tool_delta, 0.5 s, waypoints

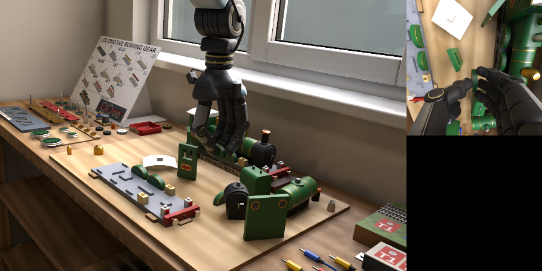R 51 290 857, 5 100 4, 78 -7 63, 7, tips 0 -15 175, 30 12 177, 0 15 178, -30 12 177. Camera 397, 2 30 95, 100 -7 0

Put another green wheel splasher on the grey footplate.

R515386478501499500493t500505498i500499500m500495498r500499500
